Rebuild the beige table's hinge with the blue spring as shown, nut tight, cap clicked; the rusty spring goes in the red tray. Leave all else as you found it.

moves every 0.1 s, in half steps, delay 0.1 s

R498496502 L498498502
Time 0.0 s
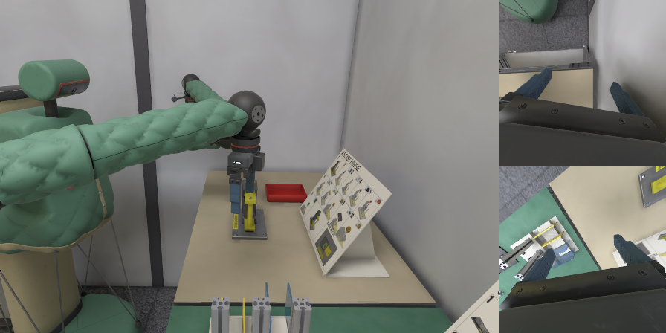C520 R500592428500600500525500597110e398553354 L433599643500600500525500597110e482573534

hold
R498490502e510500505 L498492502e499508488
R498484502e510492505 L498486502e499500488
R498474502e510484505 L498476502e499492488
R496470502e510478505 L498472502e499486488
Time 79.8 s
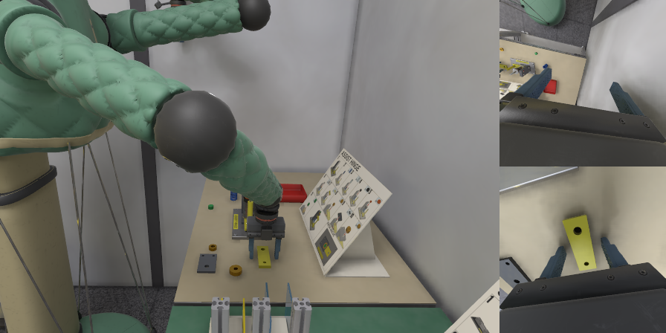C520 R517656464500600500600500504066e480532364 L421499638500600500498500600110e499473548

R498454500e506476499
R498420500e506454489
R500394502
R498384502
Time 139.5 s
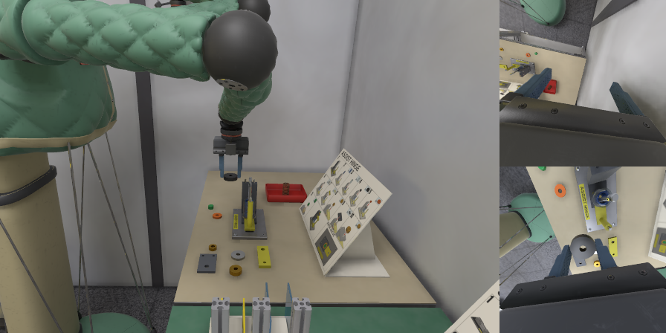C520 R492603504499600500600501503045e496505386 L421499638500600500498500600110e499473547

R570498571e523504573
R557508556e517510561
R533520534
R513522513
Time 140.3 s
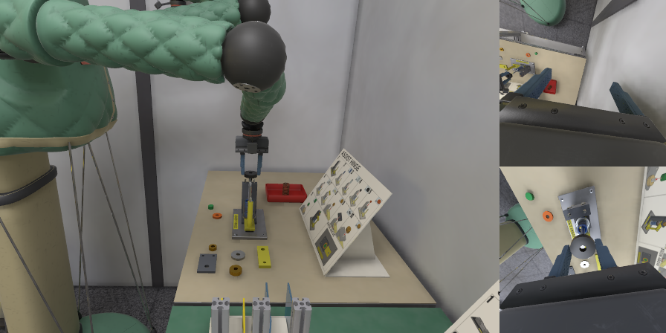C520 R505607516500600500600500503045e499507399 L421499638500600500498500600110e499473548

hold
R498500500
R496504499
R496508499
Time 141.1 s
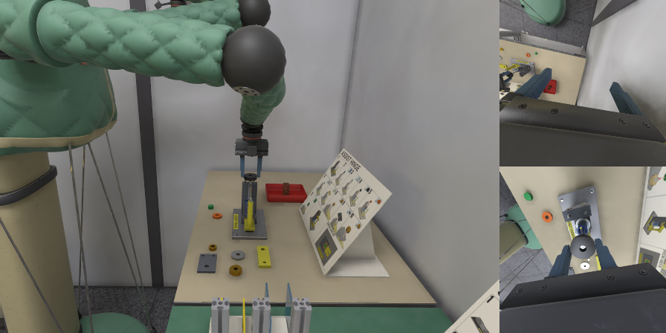C520 R505610517500600500600500503045e499508399 L421499638500600500498500600110e499473548

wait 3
R497498497
hold
R497496497
R497496497
hold
R497500497
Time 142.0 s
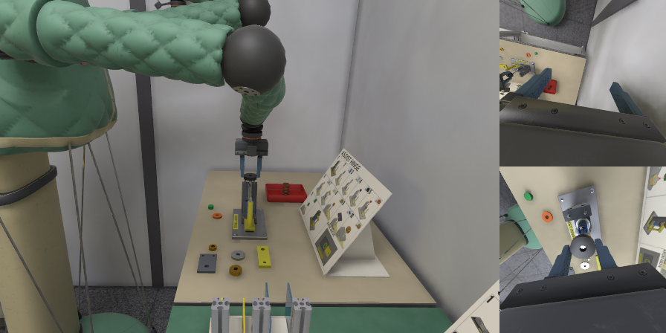C520 R505610516500600500600500503045e499508399 L421499638500600500498500600110e499473548

R497510497
R497526497
R497546497
R497558497
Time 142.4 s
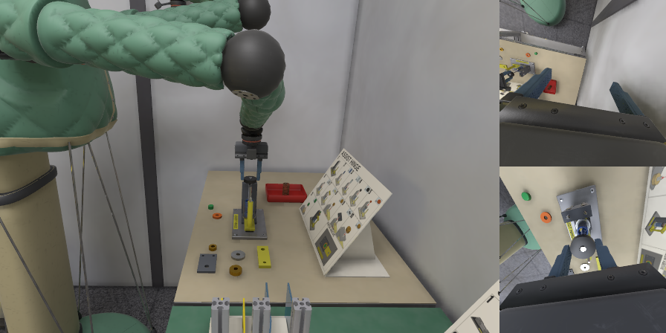C520 R505615516500600500600500503045e499512400 L421499639500600500498500600110e499473548

R497560497
R497554497
R497542497
R497532497e500520516
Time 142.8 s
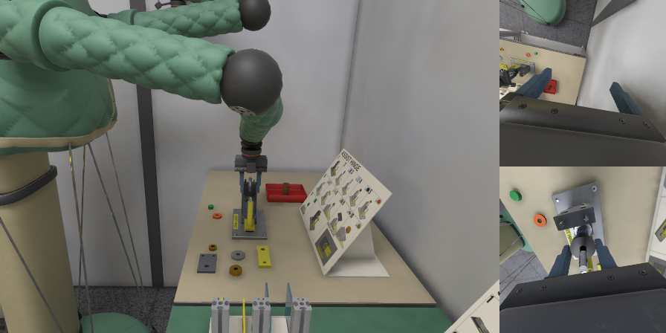C520 R505626516500600500600500503045e498519401 L421499639500600500498500600110e499473548

R497524497e501516515
R497520497
R497512497
hold
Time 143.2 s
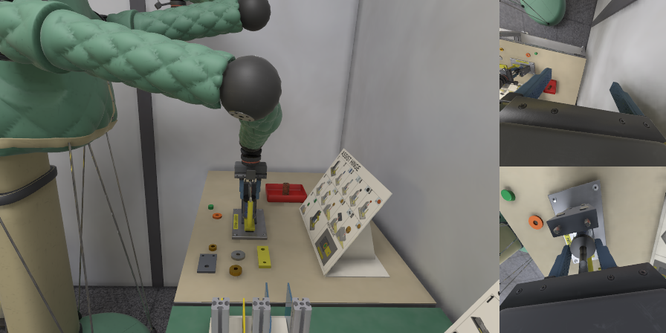C520 R505631516500600500600500503045e499521402 L421499639500600500498500600110e499473548

hold
R497500497500500500513
hold
hold
hold
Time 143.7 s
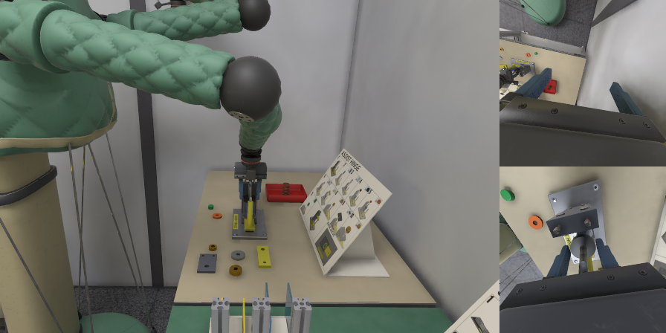C520 R505631516500600500600500503058e498521402 L421499638500600500498500600110e499473548

hold
hold
R498490500
R498478500
R498454498
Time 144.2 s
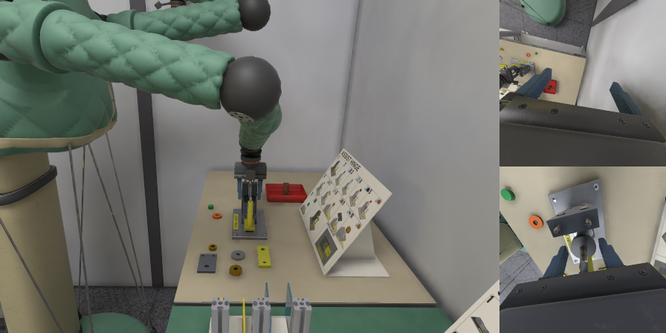C520 R505629516500600500600500503058e499520402 L421499639500600500498500600110e499473548

R498430498
R498410498
R498406500
R487414503e504452499
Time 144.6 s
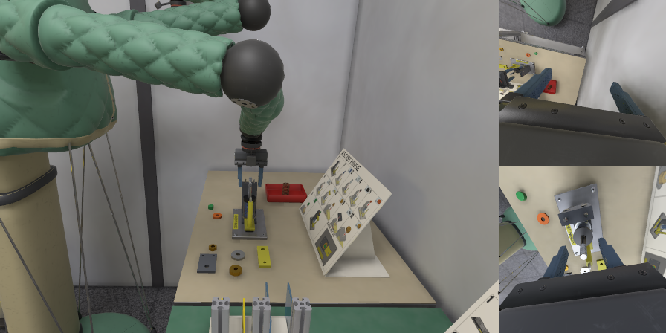C520 R505613516500600501600500503058e499511399 L421499638500600500498500600110e499473548

R465436511e505468507
R438458521e506486520
R414484528
R405506532
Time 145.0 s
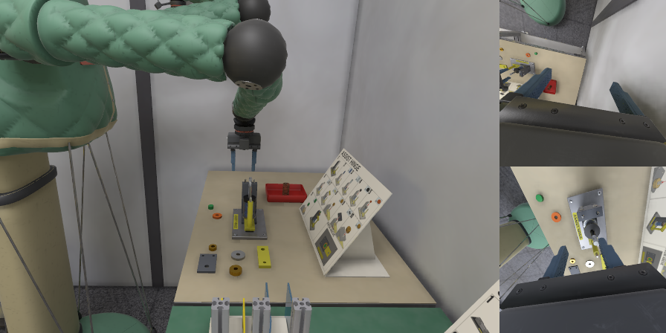C520 R494604520500600500600500503058e500506402 L421499639500600500498500600110e499473548

R403528532
R416550527
R436572521
R459592511e496564536
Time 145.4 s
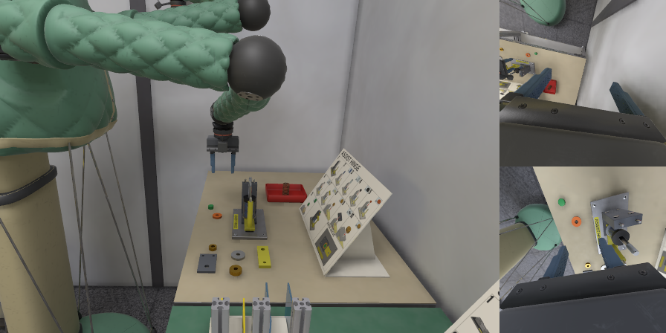C520 R477614527500600500600500503058e501515411 L421499639500600500498500600110e499473547

R476602505
R490602500500500500500
R496602499
R498586498
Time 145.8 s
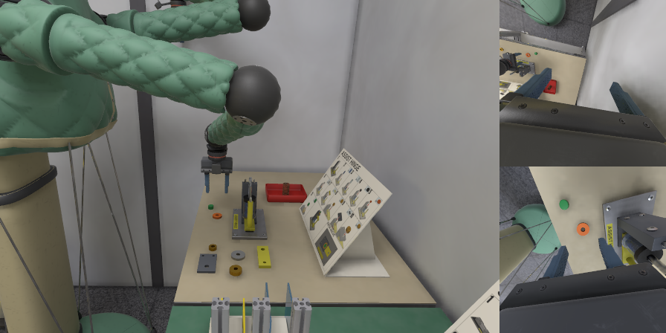C520 R474636528500600500600500503058e499529416 L421499638500600500498500600110e499473547

R498564498
R497534497
R498512500
hold
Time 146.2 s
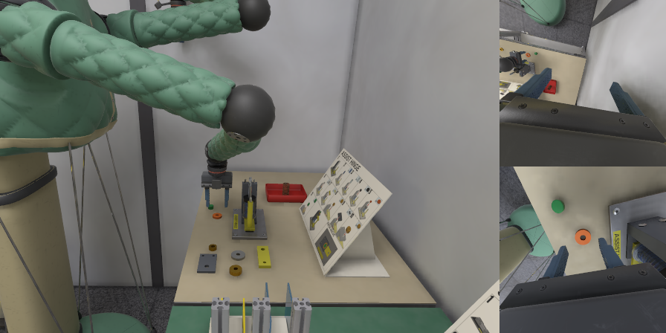C520 R474645527500600500600500503058e498535417 L421499639500600500498500600110e499473547

hold
hold
R498510498
R498524498e496514509
R498538500
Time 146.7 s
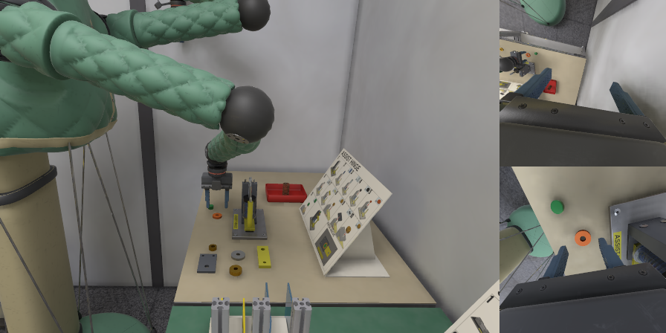C520 R474648527500600500600500503058e497536417 L421499638500600500498500600110e499473547

R500540500
R497536497
R497522497
R498510498
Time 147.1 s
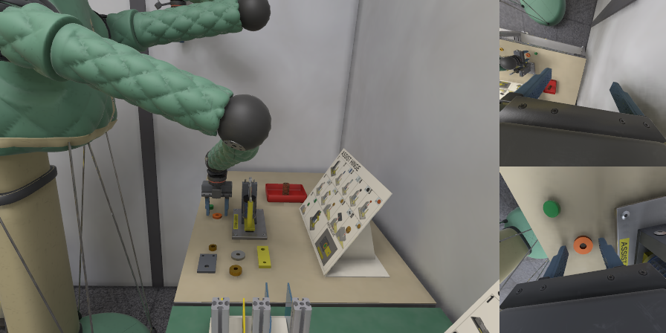C520 R474655527500600500600500503058e496541419 L421499639500600500498500600110e499473547

hold
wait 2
R498496500500500500460
R498496500500500500460
R498496500500498500460
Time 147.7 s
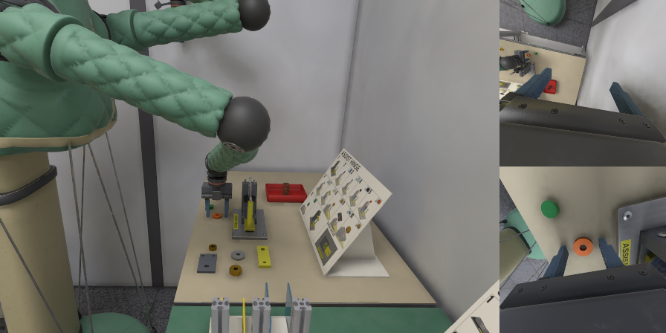C520 R474656528500600500600500503047e496541419 L421499639500600500498500600110e499473547

R498498498500500500460
R498498498500500500490
R498498498500500500490
R498488498500500500490
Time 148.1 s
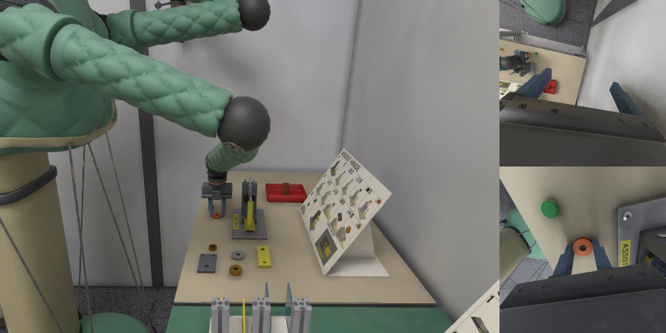C520 R475656528500600500600500504035e496541419 L421499639500600500498500600110e499473547

R498470498
R498440500
R496412499e516444491
R496392499
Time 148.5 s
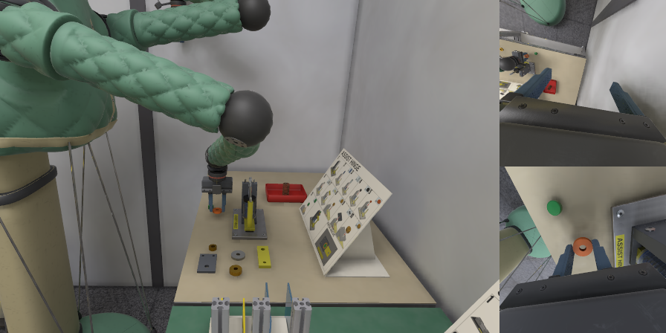C520 R474645528500600500600500503035e498534417 L421499638500600500498500600110e499473547

R498386498
R500384498
R505382495
R521390490e508432473
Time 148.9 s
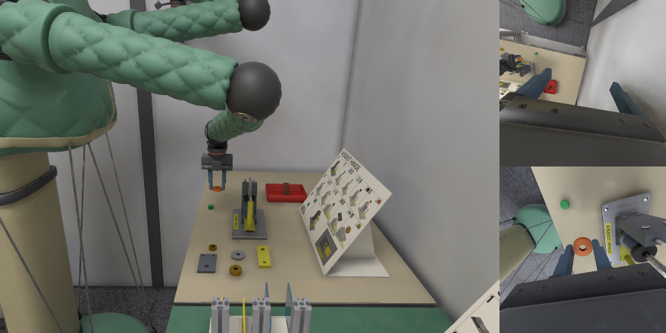C520 R475621527500600500600500503035e501520413 L421499639500600500498500600110e499473547

R541402482e505432468
R566420471
R583448465
R597470460
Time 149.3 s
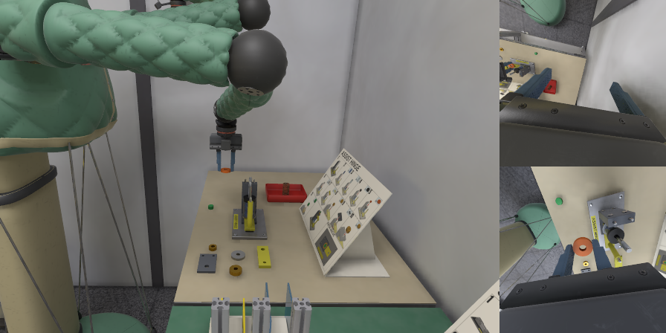C520 R488605523500600500600500503035e501508405 L421499639500600500498500600110e499473547

R597488460
R579504466
R550520478e496512489
R521524490e500512502
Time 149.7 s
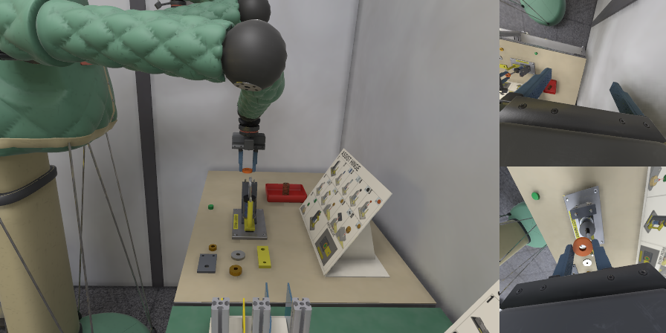C520 R504606516499600500600501503035e499507398 L421499638500600500498500600110e499473548

R505514497
hold
hold
hold
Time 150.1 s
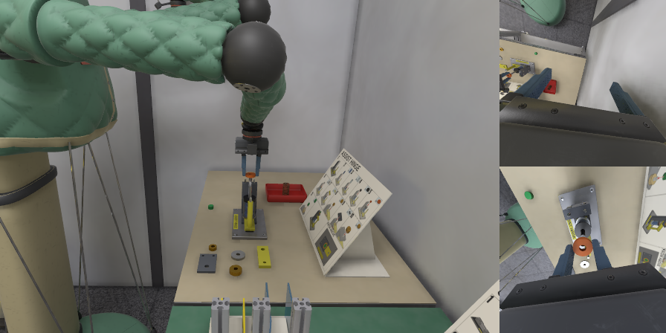C520 R505608516500600500600500503035e499507399 L421499639500600500498500600110e499473548

R498500498
R498504498
R498508498
R497510497
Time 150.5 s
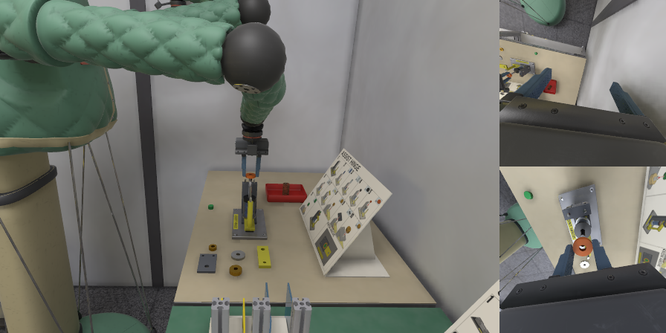C520 R505609516500600500600500503035e499508399 L421499638500600500498500600110e499473548

R496506499
hold
hold
hold
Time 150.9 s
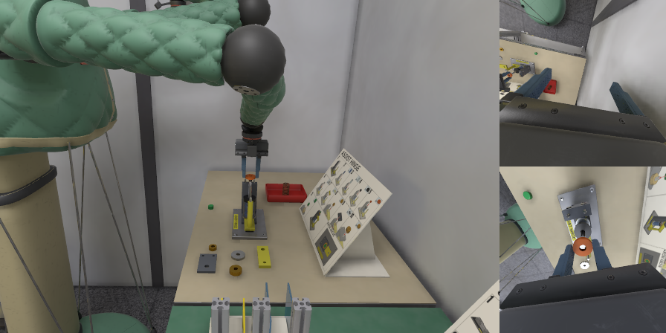C520 R505610516500600500600500503035e499509399 L421499639500600500498500600110e499473548

hold
hold
R497514497
R497534497
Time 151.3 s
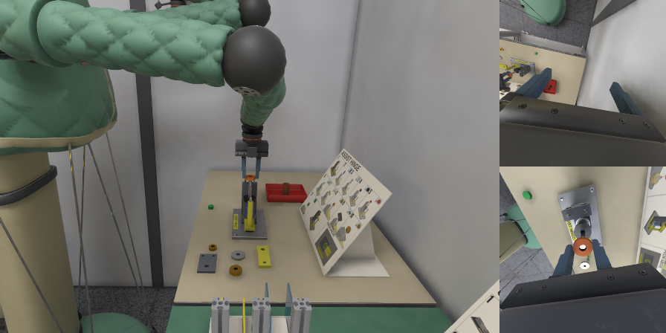C520 R505611516500600500600500503035e499509399 L421499638500600500498500600110e499473548

R497556497
R499564496
R498556498
R498542498
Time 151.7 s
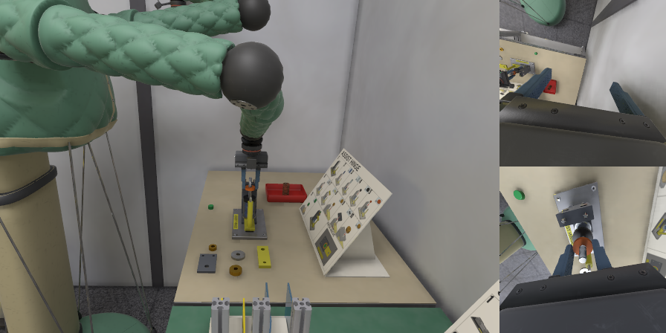C520 R505623516500600500600500503035e499517401 L421499639500600500498500600110e499473548

R497530497
R497522497
R497512497
hold
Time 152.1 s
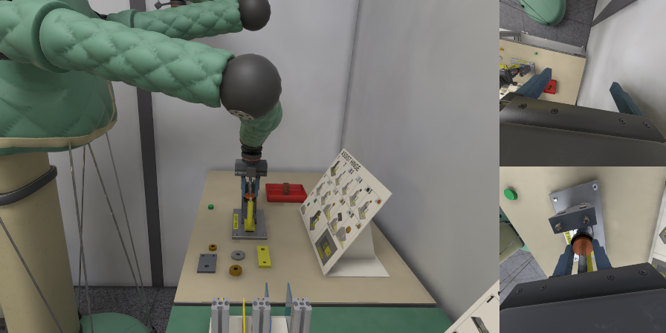C520 R505629516500600500600500503035e498520402 L421499638500600500498500600110e499473548

hold
R497500497500500500531
hold
hold
R498498498
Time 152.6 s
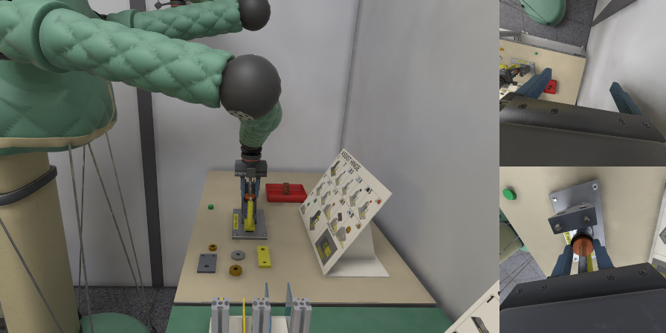C520 R505629516500600500600500503060e498520402 L421499638500600500498500600110e499473547

hold
hold
R498490500
R498480500
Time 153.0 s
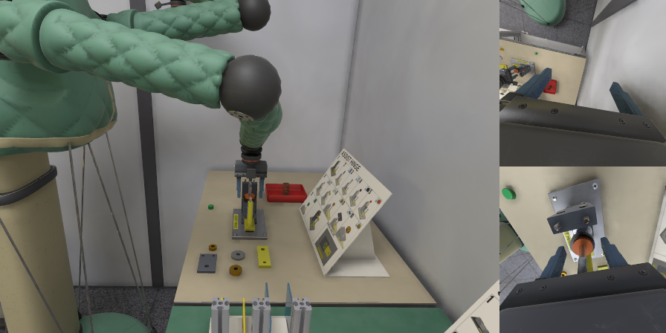C520 R505629516500600500600500503066e498520402 L421499639500600500498500600110e499473548

R498460498e504478501
R497436497
R498416498
R497412497
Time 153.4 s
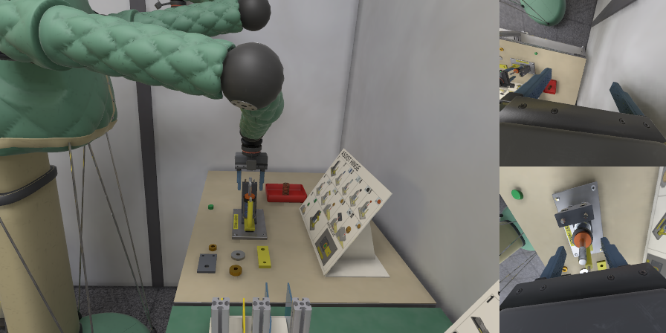C520 R505618516500600500600500503066e499513400 L421499639500600500498500600110e499473548

R497418485
R491438459
R488458426e482468433
R483480398
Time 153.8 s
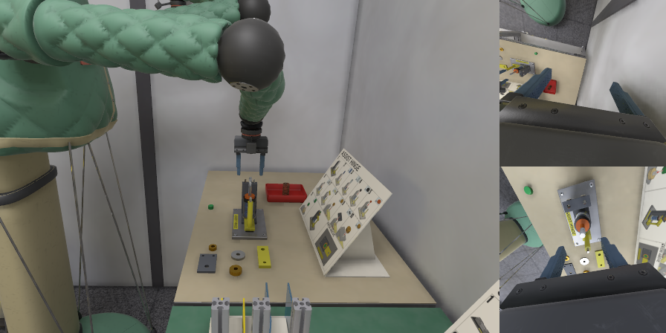C520 R504604508500600500600500503066e497504391 L421499639500600500498500600110e499473547

R481492383
R479498381
R481504383
R480514385e449500407
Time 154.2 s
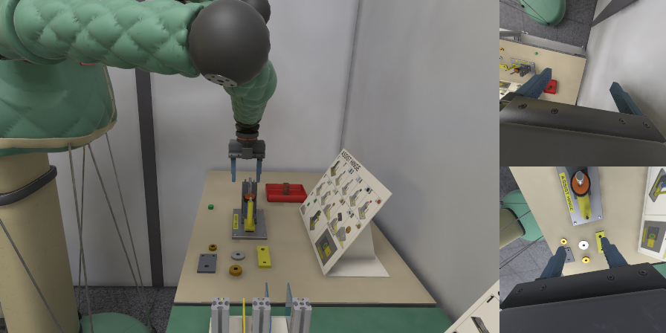C520 R500604485500600500600500503066e488502368 L421499638500600500498500600110e499473548

R482536396e452510420
R486560413e460528440
R487588438e475546466
R492604463e490558492
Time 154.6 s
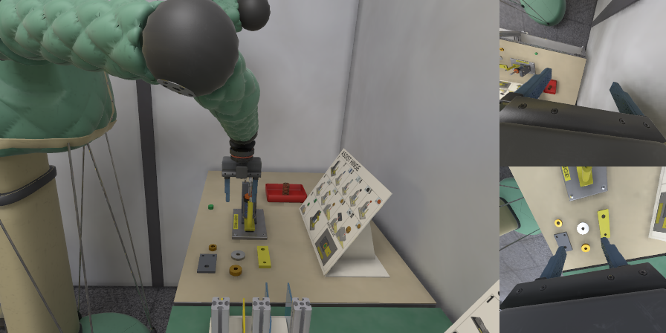C520 R497616466500600500600500503066e479506354 L421499638500600500498500600110e499473548

R495612487e504566517
R497616495e508570526
R498600502
R498574502
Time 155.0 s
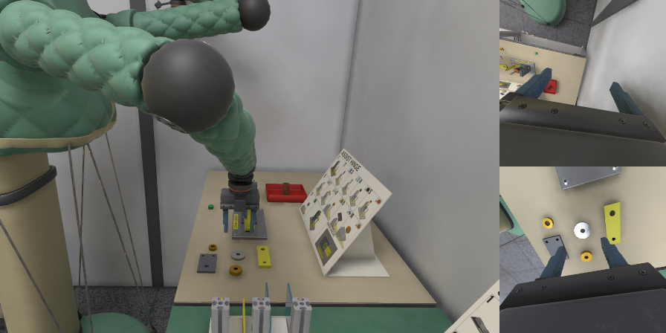C520 R497639464499600500600501503066e479519357 L422499638500600500498500600110e499473547

R498540502
R496518501
hold
hold
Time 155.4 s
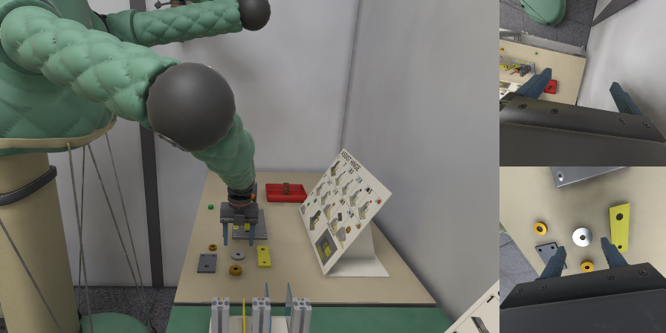C520 R497645464500600500600500503066e479523359 L421499638500600500498500600110e499473548

hold
R500498500
hold
R500498502
hold
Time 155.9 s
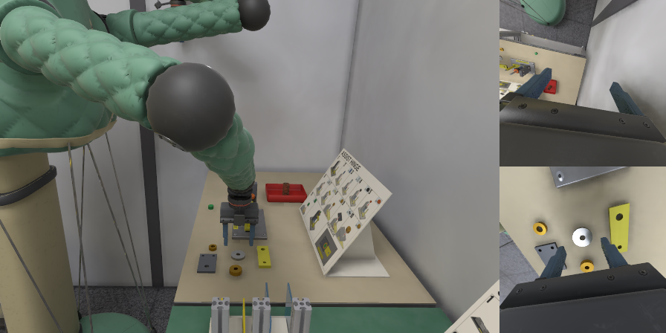C520 R497645464500600500600500503066e479523359 L421499638500600500498500600110e499473547

hold
hold
R500510502
R500524502
R498538502
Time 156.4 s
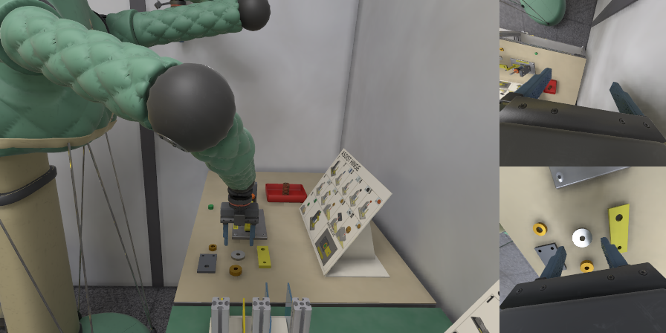C520 R497647465500600500600500503066e480525360 L421499638500600500498500600110e499473548

R498542502e506526520
R496536501
R498522500
hold
